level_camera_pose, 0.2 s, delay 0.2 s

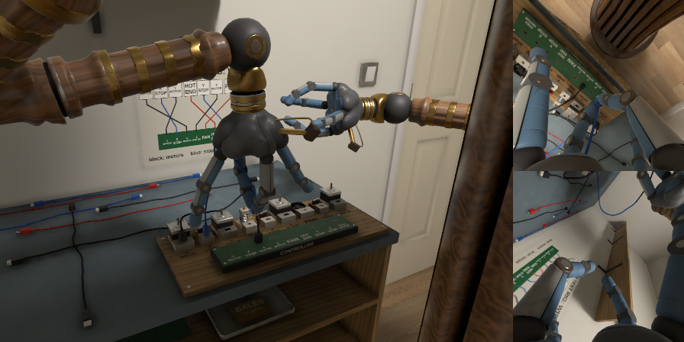R 88 197 905, -99 0 -15, 0 -100 0, 23, tips 0 -21 179, 146 0 157, 0 21 179, -146 0 158. L -2 311 619, 6 100 3, 46 0 -89, 5, tips 0 12 177, 122 0 175, 1 -12 178, -116 0 177. Base. Camera 451, 0 37 93, 100 -1 0
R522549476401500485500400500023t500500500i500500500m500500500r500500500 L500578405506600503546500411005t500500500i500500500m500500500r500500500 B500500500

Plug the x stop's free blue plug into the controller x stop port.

R522549476401501485499400500024i500500501m500501500r499500500 L497594410507600504546500411000t500470478i506500495m500543462
